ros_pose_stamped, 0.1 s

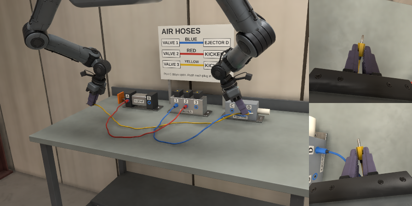R 423 -306 952, 16 -44 -88, -94 -34 0, 14. L 293 447 953, -1 46 -89, 100 2 -1, 14. Base. Camera -869 -630 1420, 82 49 -30, 50 -87 -6
right_pose: {position: {x: 0.4229, y: -0.3063, z: 0.9517}, orientation: {x: 0.794, y: -0.557, z: 0.197, w: 0.141}}
right_gripper: {position: 0.0145}
left_pose: {position: {x: 0.2927, y: 0.4467, z: 0.9527}, orientation: {x: -0.682, y: -0.693, z: -0.162, w: 0.170}}
left_gripper: {position: 0.0145}
base: {forward: 0.0000, left: 0.0000, turn_left: 0.000}

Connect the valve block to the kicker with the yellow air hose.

right_pose: {position: {x: 0.4142, y: -0.2814, z: 0.9610}, orientation: {x: 0.830, y: -0.504, z: 0.205, w: 0.124}}
right_gripper: {position: 0.0005}
left_pose: {position: {x: 0.3073, y: 0.4271, z: 0.9621}, orientation: {x: -0.733, y: -0.640, z: -0.171, w: 0.154}}
left_gripper: {position: 0.0005}
base: {forward: -0.0002, left: -0.0001, turn_left: 0.000}
